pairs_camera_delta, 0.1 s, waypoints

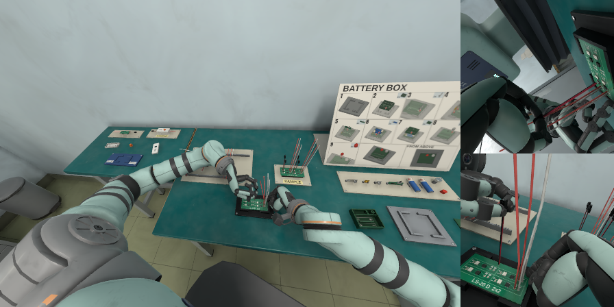R 129 159 524, -45 46 77, 20 -79 58, 0, tips 18 37 68, 14 42 105, 5 37 63. L 87 111 466, 97 22 -5, 19 -67 72, 0, tips 14 -30 90, 15 -46 92, 6 -37 59. Base. Head 29 39. Camera 533, -9 -66 -75

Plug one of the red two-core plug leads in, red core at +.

R: position x=+0 y=+1 z=+2 rotation rx=+0.0 ry=-0.2 rz=-0.4 thumb thumb_x=+0 thumb_y=+1 thumb_z=+0 index index_x=-1 index_y=+9 index_z=+1 middle middle_x=+0 middle_y=+0 middle_z=+0 | L: position x=+1 y=+4 z=+4 rotation rx=-2.2 ry=+0.9 rz=-1.9 thumb thumb_x=+0 thumb_y=-1 thumb_z=+0 index index_x=+0 index_y=+2 index_z=-1 middle middle_x=+0 middle_y=+0 middle_z=+1 | base forward=+0 left=+0 turn_left=+0.0 | head pan=-0.5 tilt=+0.2
